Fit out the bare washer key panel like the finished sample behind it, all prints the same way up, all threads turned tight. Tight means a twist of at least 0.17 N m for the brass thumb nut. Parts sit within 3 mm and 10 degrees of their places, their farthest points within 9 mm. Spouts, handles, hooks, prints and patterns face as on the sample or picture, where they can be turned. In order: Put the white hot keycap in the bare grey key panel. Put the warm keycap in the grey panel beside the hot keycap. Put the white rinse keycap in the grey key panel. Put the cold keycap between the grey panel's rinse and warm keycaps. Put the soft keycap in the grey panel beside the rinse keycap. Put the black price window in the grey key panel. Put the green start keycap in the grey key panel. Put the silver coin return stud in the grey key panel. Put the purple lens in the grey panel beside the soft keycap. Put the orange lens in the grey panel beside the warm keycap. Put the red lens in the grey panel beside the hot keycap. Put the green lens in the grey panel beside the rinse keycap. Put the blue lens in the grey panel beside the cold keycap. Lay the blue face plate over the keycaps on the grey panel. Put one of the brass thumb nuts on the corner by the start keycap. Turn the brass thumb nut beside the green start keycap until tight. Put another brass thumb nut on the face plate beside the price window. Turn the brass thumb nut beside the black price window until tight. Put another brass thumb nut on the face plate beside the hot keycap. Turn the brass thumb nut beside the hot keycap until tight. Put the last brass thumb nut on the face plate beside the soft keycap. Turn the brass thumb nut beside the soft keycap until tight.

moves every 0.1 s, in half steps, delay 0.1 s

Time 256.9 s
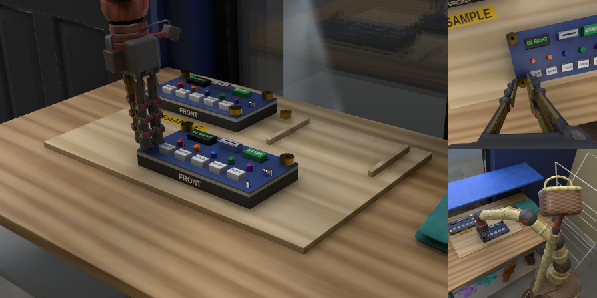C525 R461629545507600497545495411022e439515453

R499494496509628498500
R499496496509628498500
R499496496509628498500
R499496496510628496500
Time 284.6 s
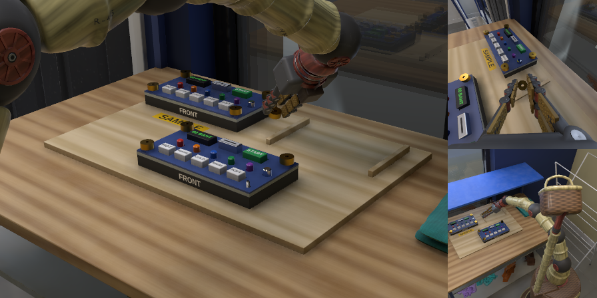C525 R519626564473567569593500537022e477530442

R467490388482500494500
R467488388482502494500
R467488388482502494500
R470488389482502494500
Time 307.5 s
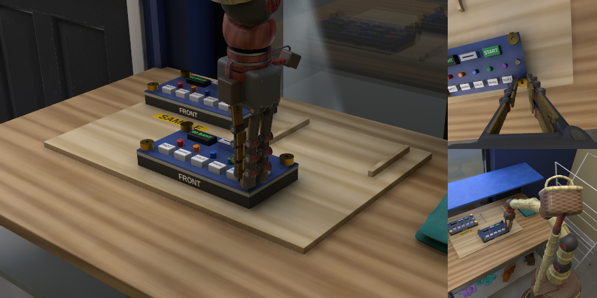C525 R505628507497600506564507423022e457508426

R500496497498552504500
R500496497497586505500
R500496497498610507500
R500496497498624507500
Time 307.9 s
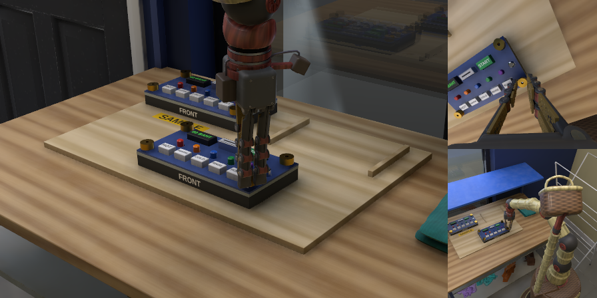C525 R505628507497600506516506402022e457508426

R500496497497628508500
R500496497497628508500
R500496497495628510500
R500496497497628508500
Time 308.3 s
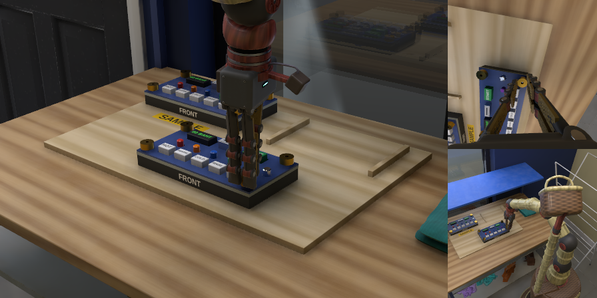C525 R505628507497600507434503425022e457508426

R500496497495628510500
R500496497497628508500
R500496497495628510500
R499498498495628510500
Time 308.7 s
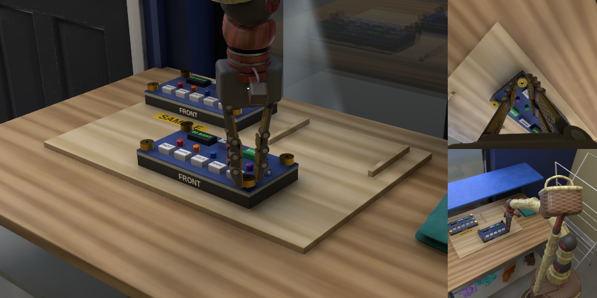C525 R505628507497600507400497493022e457507426

R499498498495628510500
R500498497497628508500
R500498497497628508500
R500498497497628508500
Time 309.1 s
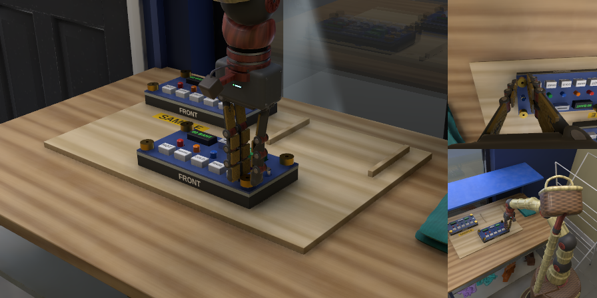C525 R505628507497600506440494580022e457507427

R500498497497628508500
R500498497498628507500
R500498497498628507500
R500498497497628508500
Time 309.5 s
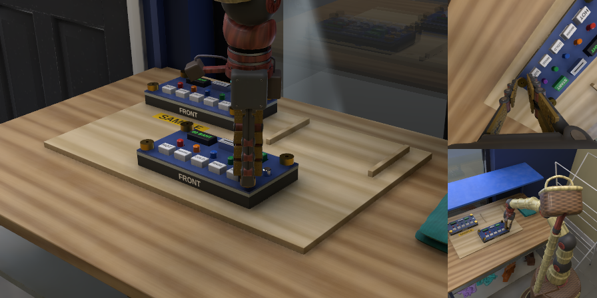C525 R505628507497600506525495597022e457506427

R500498497497628508500
R500498497497628508500
R500496497495628507500
R500496497495628510500
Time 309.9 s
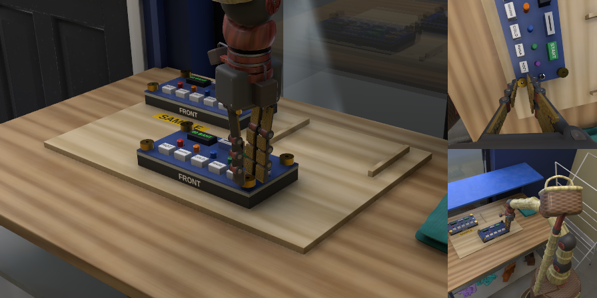C525 R505628507497600507591500542022e457506427

R500496497495624510510
R500496497498598507507
R500496497498566504500
hold
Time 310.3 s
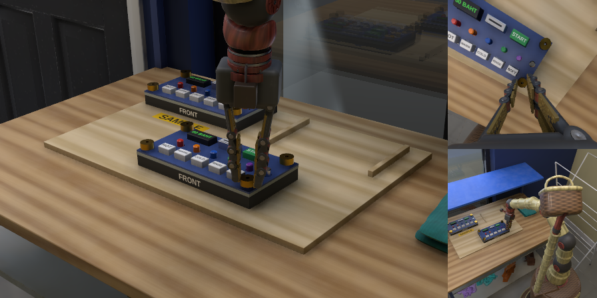C525 R505628507497600507598505478022e457506427

R499496498500498500500
R499496498502470499500
R497494497502446496500
R499494496502416496500
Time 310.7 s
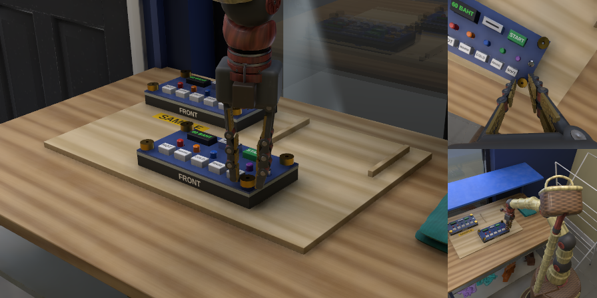C525 R506628507497600507599504489030e457506427

R499496498503390495500
R500496497505376493500
R500496497505374490500
R499494496503374492500
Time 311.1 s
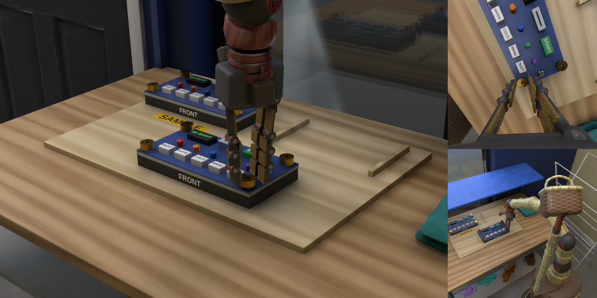C525 R506628507496600507577499564030e457506427

R497496497503374492500
R499496498505374493500
R500496497505372493500
R500496497503372492500
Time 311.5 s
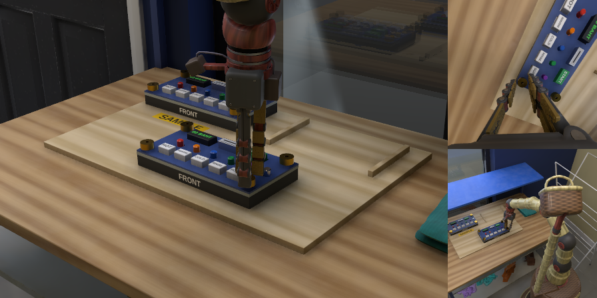C525 R505628507496600506500494600030e457506427

R500498497503374492500
R499498498503374492500
R500498497505374493500
R500496497505372493500
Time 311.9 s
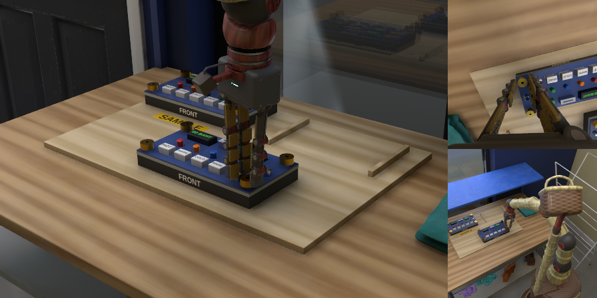C525 R505628507496600506423493563030e457506427

R500496497503374492500
R499496498505374490500
R499496498503374492500
R500496497505372493500
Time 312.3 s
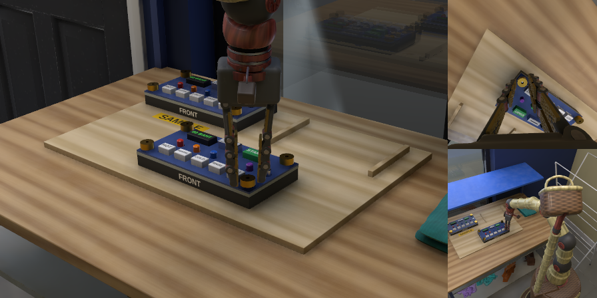C525 R505628507497600506402498480030e457506427

R500498497505372493500
R500498497505374493500
R499496498505374490500
R499496498505374490500
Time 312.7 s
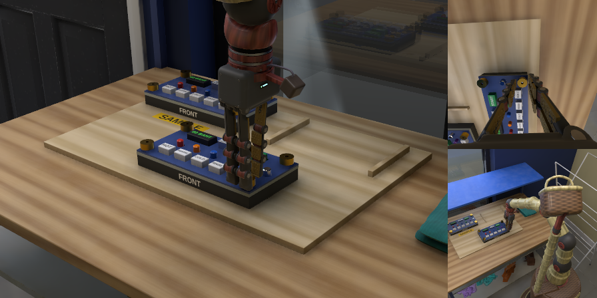C525 R506628507496600506453504412030e457506427

R499496498503374492500
R500496497503374492500
R499496498505378493486
R497496497503402495500
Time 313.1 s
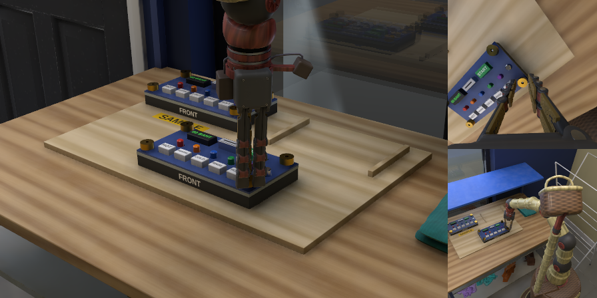C525 R505628507497600506537507407030e457506427

R500496497502432496500
R500498497502466499500
R500498497e498526494
hold
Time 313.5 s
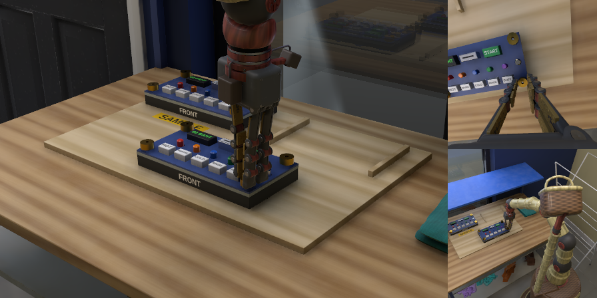C525 R505628507496600506564507423023e457507427

R500498497502500499500
R500498497500500500492
Re500514500
R500498497500500500500
